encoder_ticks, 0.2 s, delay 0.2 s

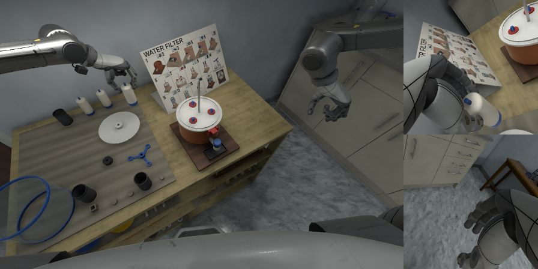R joints 89 79 -107 99 -94 96 -24, 490 -465 205, -1 0 -100, -51 -86 0, 42, tips 14 22 134, 26 79 135, 7 80 135, -11 44 71. L joints 74 67 -79 102 96 -40 -9, 686 233 217, 0 0 -100, -56 83 0, 31, tips 15 -26 134, 27 -74 136, 7 -73 135, -11 -47 60. Torso joints 784. Base. Head -6 56. Camera 128 -7 671, 56 -6 -83, -10 -100 0
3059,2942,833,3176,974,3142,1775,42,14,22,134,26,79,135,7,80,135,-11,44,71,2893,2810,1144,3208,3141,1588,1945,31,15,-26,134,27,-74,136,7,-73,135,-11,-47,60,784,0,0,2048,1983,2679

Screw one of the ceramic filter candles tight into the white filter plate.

3059,2942,833,3176,974,3142,1775,42,14,21,134,26,79,135,6,80,135,-11,44,71,2951,2785,1186,3303,3248,1504,1839,16,17,-54,125,24,-57,131,7,-60,130,-11,-46,60,783,0,0,2048,1983,2678
